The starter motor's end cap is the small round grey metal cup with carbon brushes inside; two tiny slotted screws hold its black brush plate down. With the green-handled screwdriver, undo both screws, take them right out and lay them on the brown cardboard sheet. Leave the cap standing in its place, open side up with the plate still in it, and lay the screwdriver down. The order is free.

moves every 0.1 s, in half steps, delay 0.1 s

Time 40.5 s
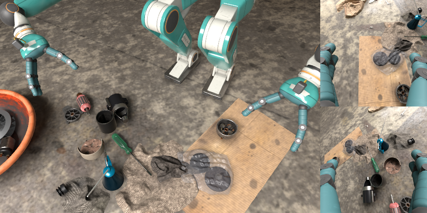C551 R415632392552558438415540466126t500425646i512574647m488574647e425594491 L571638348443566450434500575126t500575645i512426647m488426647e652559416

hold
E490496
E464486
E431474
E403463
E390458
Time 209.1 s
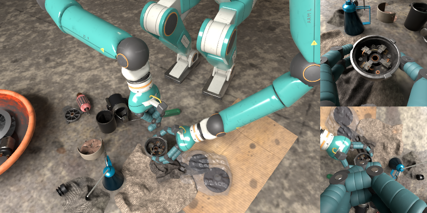C551 R491641351519593470427493432000t500503629i512466563m488467563e425578418 L492693367415552495494501600073t500548646i512458647m488459647e592608373

R478470502460510471500t500497500e439518583 L478504563500510500500
R478470502459510472500e450520586 L477506564498510501500
R477470505459510472500e463528592 L477508564500510500500
R479472504460510471500t500498501e474534594 L478512559500510500500
R478472502460510471500e488536593 L481518552499508498500
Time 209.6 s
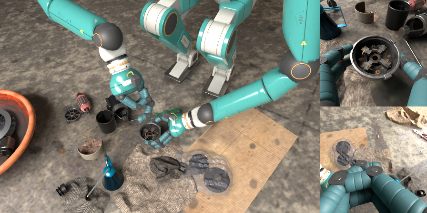C551 R485631351538564434418491444000t500502628i512466563m488467562e412585442 L485696385414552503505502600073t500548646i512458647m488459647e587612380

R478472502459512472500e502542593 L487530536499506498500
R479470501459512472500 L493536523500504500500
R479472501459510472500 L496532509
R479474501457510470500 L498524504
R479476501460510471500 L500518500
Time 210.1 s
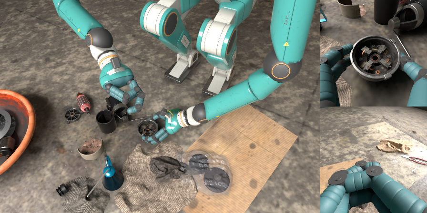C551 R480622351543528414411495454000t500502628i512466563m488466562e417597465 L483703390415552505507502600073t500548646i512458647m488459647e578614382

R481476500462510474500 L500514500
R486482500470510479500 L500512500
R491488501480506487500 L500508500
R496494500489504493500 L500504500
R499498498496502498500
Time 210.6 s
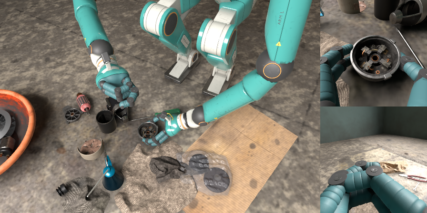C551 R476617351539500408408500461000t500502628i512466563m488466562e429606474 L483706390415552505507502600073t500548646i512458647m488459647e575614383

Ri500529465
R500500500
Ri500528464 L500500500t500474496i500523496m500521497
Lt500491500i500508500m500507500
Lt500501500i500499500m500499500
Lt500502500i500498500m500498500
Lt500502500i500497500m500497500
Ri500529465 Lt500503500i500496500m500496500
Lt500511500i500487500m500486500
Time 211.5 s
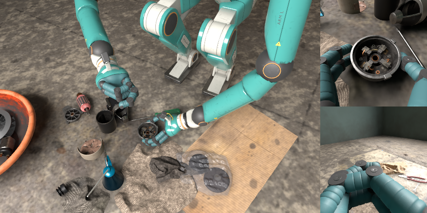C551 R476617351539500408408500461000t500502628i512466563m488466562e429606474 L483706390415552505507502600080t500552645i512454647m488455647e575614383

Lt500508500m500488500
Lt500503500i500492500
hold
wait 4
L500498500
L500490500
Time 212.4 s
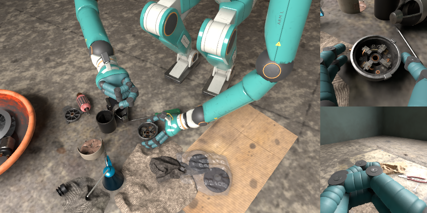C551 R476617351539500408408500461000t500502628i512466563m488466562e429606474 L483706390415552505507502600098t500558646i512443647m488444647e575614383

L500478500500502500500
L500462500497508499500
L502452499492516498500
L500456500487524499500
L499466498483530499500
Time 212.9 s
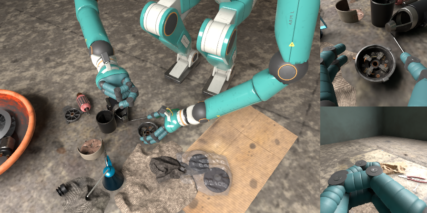C551 R476617351539500408408500461000t500502628i512466563m488466562e429606474 L483696390416553511518507598098t500558646i512443647m488444647e583611377

L499472498483532499500
L499476498485532498500
L501480497487526499500
L502484499490520499500
hold
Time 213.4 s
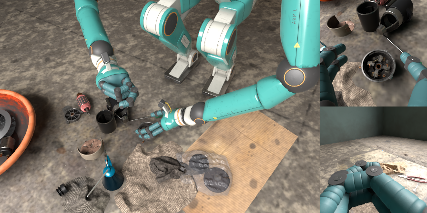C551 R476617351539500408408500461000t500502628i512466563m488466562e429606474 L483690390421557525542520588098t500558646i512443647m488444647e580604363

hold
L500500500
hold
L500500500500502500500t500495500i500503500m500503500
L499500503497506499500t500487500i500511500m500511500
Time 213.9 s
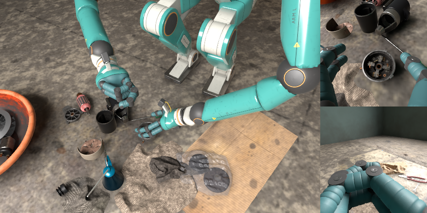C551 R476617351539500408408500461000t500502628i512466563m488466562e429606474 L483690390422557526544520587093t500555646i512445647m488445647e579603362

L499500503494510499500
L499498503493512500500i500511500m500511500
L500498504493512500500t500496500i500511500m500511500
L499500506492516498500t500497500i500511500m500511500
L500500507489522498500t500495500i500512500m500512500
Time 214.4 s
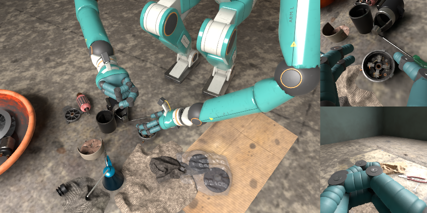C551 R476617351539500408408500461000t500502628i512466563m488466562e429606474 L483690391426560532555526579064t500544646i512462647m488463647e575600358

L498498508487524499500t500493500i500512500m500512500
L498498508487522499500t500489500i500512500m500513500
L498498508489522498500t500488500i500513500m500513500
L500498507489524498500t500488500i500506500m500506500
L500498507488524500500t500487500i500506500m500506500
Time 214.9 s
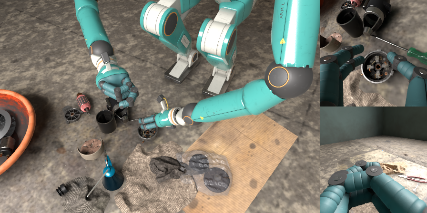C551 R476617351539500408408500461000t500502628i512466563m488466562e429606474 L483690393434565539570533564035t500530646i512478647m488478647e566594351

L500500507487524499500t500497499i500504499m500504499
L500500507487524499500t500488496i500513496m500513496
L498498508487522499500t500497499i500502499m500503499
L498498508489522498500t500489497i500506498m500507498
Ri500530465 L500498507489524498500t500501502i500496502m500495502
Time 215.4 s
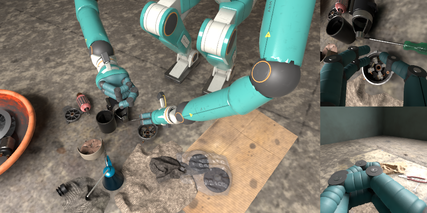C551 R476617351539500408408500461000t500502628i512466563m488466562e429606474 L483689396444570544582538543015t500518644i512485645m488487645e555589348

L499500506487524499500t500498500i500501500m500499500
L498500508487522499500t500503502i500496501m500495501
L498498508487522499500t500502501i500497501
L498498508489524498500m500497501
L498498508489524498500
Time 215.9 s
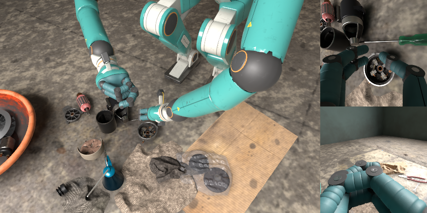C551 R476617351539500408408500461000t500502628i512466562m488466562e429606474 L483689398456576548590541517019t500519645i512482647m488483646e543582347

L500498507487522499500
L501500509487522499500
L499500510487524499500
L498498508486524497500
L498498508486522497500
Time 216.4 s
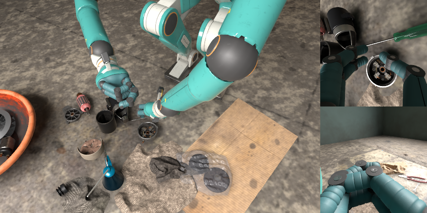C551 R476617351539500408408500461000t500502628i512466562m488466562e429606474 L483689400468583546591540492020t500519645i512482647m488482647e530576349

L498498508489522498500
L501498509489524498500
L498498508487524499500
L499500510487522499500
L499500510487522499500
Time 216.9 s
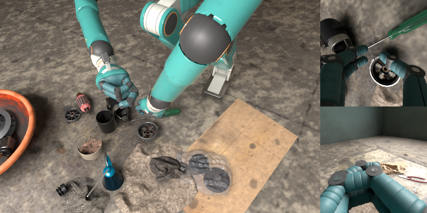C551 R476617351539500408408500461000t500502628i512466562m488466562e429606474 L483689402477588543588537470020t500519645i512482647m488482647e518569355

L499498510489522498500
L500498507492518498500
L500500504493512500500e486492511
L500500504494510499500e494498506
L498498504494510499500
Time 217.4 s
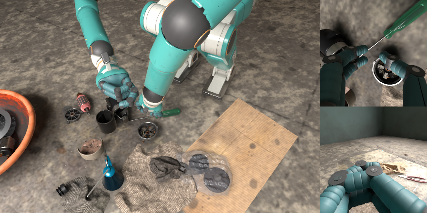C551 R476617351539500408408500461000t500502628i512466562m488466562e429606474 L483689404484591539583534455020t500519645i512482647m488482647e512566360

L498498504493512500500e491496508
L499500506493512500500
L500500507493514500500e492496510
R500500500 L500498507492516498500e490496511
L500500507489518498500e488496515
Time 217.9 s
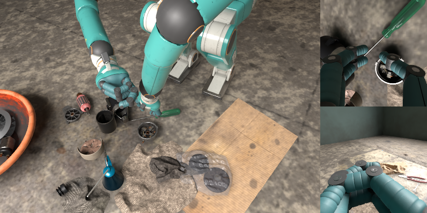C551 R476617351539500408408500461000t500502628i512466562m488466562e429606474 L483689405491594534576529441020t500519645i512482647m488482647e509565363

L498500508487522499500
L498498508488522500500e484494520
L498498508487522499500
L499500510487524499500e484496524
L499500510487524499500e486498523
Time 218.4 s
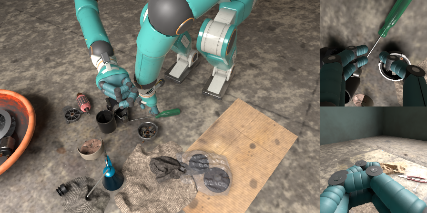C551 R476617351539500408408500461000t500502628i512466562m488466562e429606474 L483688407497597525563521425020t500519645i512482647m488482647e504563369

L499500510489522498500e486498523
L499498510487522499500e486496523
L499498510487524499500e491500520
L499498510487522499500e495504515
L501500509487522499500e498508511
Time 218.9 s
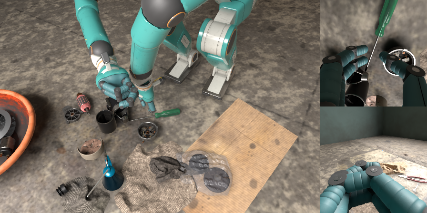C551 R476617351539500408408500461000t500502628i512466562m488466562e429606474 L483688410503599512543509410020t500519645i512482647m488482647e501563374

L501500509487524499500e499510510
L499502510487524499500e502510511
L499506510490522499500e503518512
L499518510490518499500e510532512
L501530509493514500500e516544514
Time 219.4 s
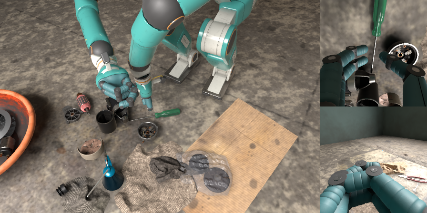C551 R476617351539500408408500461000t500502628i512466562m488466562e429606474 L483690412505600502526500403020t500519645i512482647m488482647e502568377

L500532504496508500500e518542510
L500526500e517530504
L501516497
hold
hold
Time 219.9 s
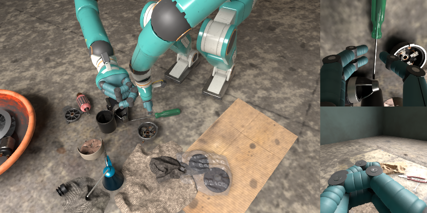C551 R476617351539500408408500461000t500502628i512466562m488466562e429606474 L483696412505600500522498403020t500519645i512482647m488482647e506575379

hold
L498508501
L500518500e515524502
L500526500e524536501
L499530498e528540503
L500528500e523536507
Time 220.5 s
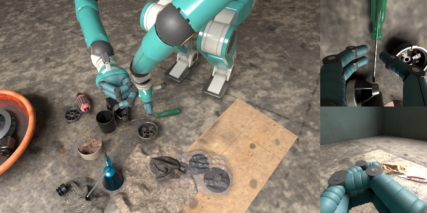C551 R476617351539500408408500461000t500502628i512466562m488466562e429606474 L483701412505600500522499403020t500519645i512482647m488482647e510582380

L501524497e520530509
L499522498e518526510
L500520500e516524511
L500518500e514520510
L500516500e514518510
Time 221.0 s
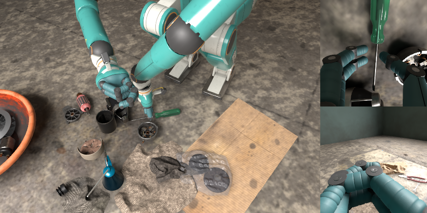C551 R476617351539500408408500461000t500502628i512466562m488466562e429606474 L483706412506600500522498403020t500519645i512482647m488482647e515589382

L500514500e513518509
L500512500e513516509
L501512497e510512508
hold
Lm500497502
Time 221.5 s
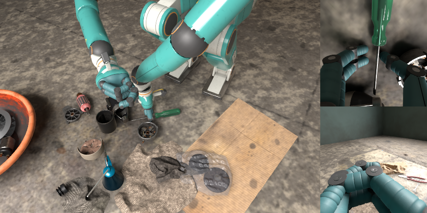C551 R476617351539500408408500461000t500502628i512466562m488466562e429606474 L483708412505600500522499403019t500519645i512483646m488484645e517591383

Lt500500501
L500510496t500497501i500503501m500501502
L499502491t500496500i500504500m500502501
L495496489t500495500i500505500m500503501e505502490
L495496489t500495500i500506500m500505500
Lt500495500i500505500m500505500
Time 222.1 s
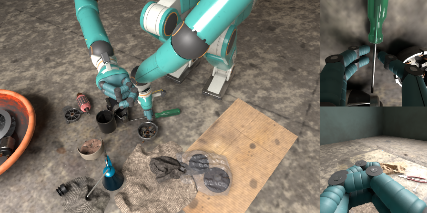C551 R476617351539500408408500461000t500502628i512466562m488466562e429606474 L483707411505600500522499403009t500514646i512488647m488487647e517591381

Lt500495500i500505500m500505500
Lt500495500i500506500m500505500
Lt500495500i500505500m500505500
Lt500500499i500500499m500503500
L501498502t500491495i500508496m500506497
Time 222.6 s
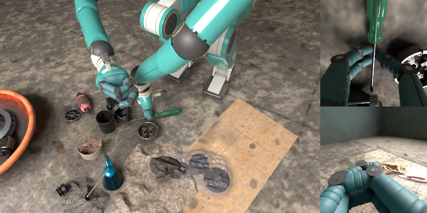C551 R476617351539500408408500461000t500502628i512466562m488466562e429606474 L483707411505600500523498403003t500511646i512491648m488491647e517591381

L506496501t500480489i500516492m500514493
L510492501t500471482i500523488m500521488e508500486
L515490502t500471482i500524487m500522488e512500481
L518488505e510500479
L517484504m500522488e509498477
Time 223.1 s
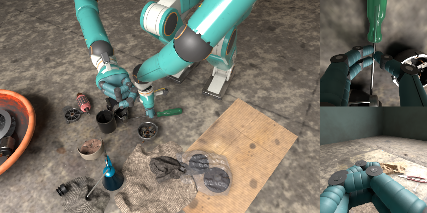C551 R476617351539500408408500461000t500502628i512466562m488466562e429606474 L486705412505600500522498403000t500508644i512492646m488492646e519591377

L514482503e509496477
L508476502e509496477
L504472502e505492478
L502474499
L500478500
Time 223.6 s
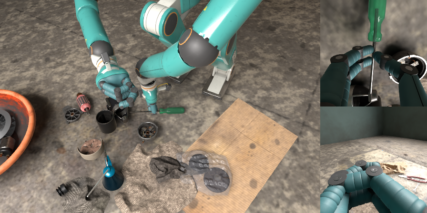C551 R476617351539500408408500461000t500502628i512466562m488466562e429606474 L488698412505600500523498403000t500506643i512492647m488493646e521589371

L500488500t500476485i500526486
hold
hold
L500506500
L498512501
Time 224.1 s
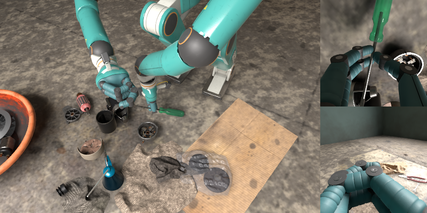C551 R476617351539500408408500461000t500502628i512466562m488466562e429606474 L488697412505600500523498403000t500506643i512492647m488494646e521588371

L497516499
L496516500500502500500
L496518500t500486492i500513493m500512494
L497518499t500491495i500508496m500508496
L497516499t500495498i500505498m500504498
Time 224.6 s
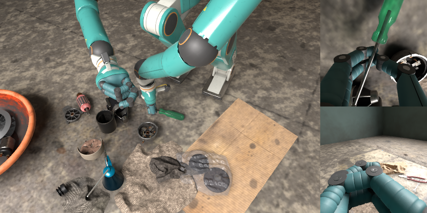C551 R476617351539500408408500461000t500502628i512466562m488466562e429606474 L487702412506600500522498402000t500500641i512499644m488498644e521591374

L496516500
L496516500
L497516499
L497514499t500493497i500507496m500507497
L496512500t500492496i500508496
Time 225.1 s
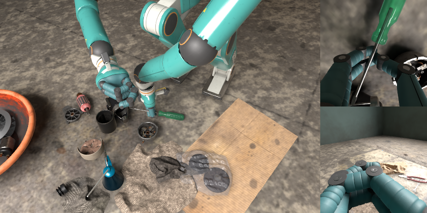C551 R476617351539500408408500461000t500502628i512466562m488466562e429606474 L486706412506600500522498402000t500501642i512498645m488497644e522594378

L497508499m500508497
Lt500491495i500509495
L500500500i500510495m500509496
Lt500490495m500510495
Lm500509495
L500502500t500497498i500503498m500503498
Lt500511502i500491501m500492501
Lt500520504i500483502m500484502
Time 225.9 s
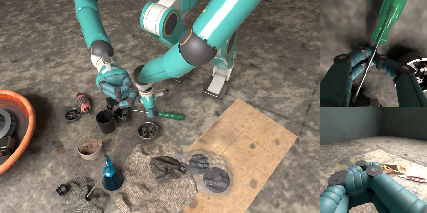C551 R476617351539500408408500461000t500502628i512466562m488466562e429606474 L485708412506600500522498402000t500501642i512497645m488496645e522595380

Lt500519504i500484502m500484502
Li500489501
hold
Lm500496500
hold
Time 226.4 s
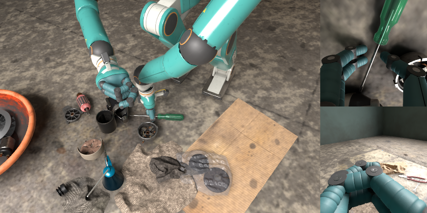C551 R476617351539500408408500461000t500502628i512466562m488466562e429606474 L485707412505600500522498402024t500521646i512480647m488480647e522595380

hold
Lm500500501
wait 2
L504492500t500506500i500494500m500493500
L509482499m500492500
L512478497504504495500m500494500
L512478497510508489500m500498500
L513486494515514483500
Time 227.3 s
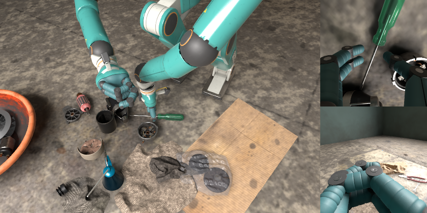C551 R476617351539500408408500461000t500502628i512466562m488466562e429606474 L488704412508600502520500402036t500526646i512475647m488473647e522592375

L510494494519518481500m500501500
L510500494519518478500
L513502494519518478500
L515506498513512487500
L518512498506506494500
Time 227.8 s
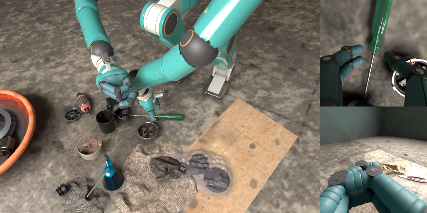C551 R476617351539500408408500461000t500502628i512466562m488466562e429606474 L491703410527595516506515401036t500527646i512474647m488474647e522594377

L518514498
L516514499
L513512499
L500500500
hold
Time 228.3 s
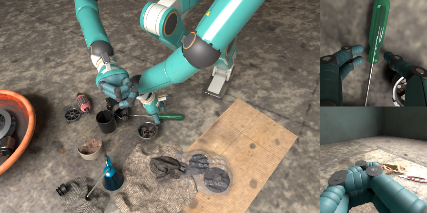C551 R476617351539500408408500461000t500502628i512466562m488466562e429606474 L495706410528594516505516401036t500527646i512474647m488474647e524595378

hold
hold
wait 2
Le508508502
Le521518503
L500500500e529524505
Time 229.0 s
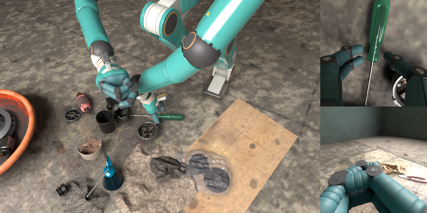C551 R476617351539500408408500461000t500502628i512466562m488466562e429606474 L495705410528595516505516401036t500527646i512474647m488474647e526597378

Le531526511
Le530526514
Le530526517
Le529524520
Le527522523
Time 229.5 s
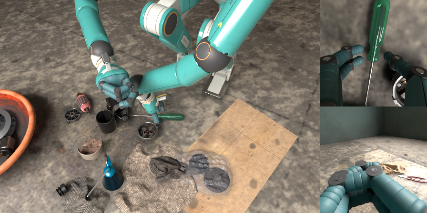C551 R476617351539500408408500461000t500502628i512466562m488466562e429606474 L495705410528594517505516401036t500527646i512474647m488474647e534604382

Le524522527
Le523522528
Le520520532
L498500501e517516534
Le515514535
